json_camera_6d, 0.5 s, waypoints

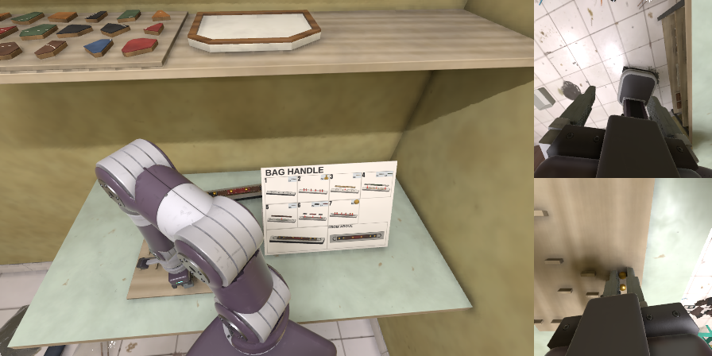R -239 310 756, 0 69 73, 26 70 -66, 16. L -491 474 383, 0 69 73, 44 -65 62, 94. Base. Head -64 47. Camera 786, 0 -69 -73
{"right": {"position": [-0.239, 0.310, 0.756], "rotation": [0.965, -0.191, 0.179, 0.261, 0.702, -0.663], "gripper": 0.016}, "left": {"position": [-0.491, 0.474, 0.383], "rotation": [-0.897, -0.321, 0.303, 0.441, -0.653, 0.615], "gripper": 0.094}, "base": [0.000, 0.000, 0.000], "head": [-1.114, 0.815]}

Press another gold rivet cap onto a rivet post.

{"right": {"position": [-0.239, 0.295, 0.745], "rotation": [0.966, -0.189, 0.176, 0.258, 0.702, -0.664], "gripper": 0.000}, "left": {"position": [-0.491, 0.473, 0.383], "rotation": [-0.897, -0.321, 0.303, 0.441, -0.653, 0.615], "gripper": 0.094}, "base": [0.000, 0.000, 0.001], "head": [-1.113, 0.815]}
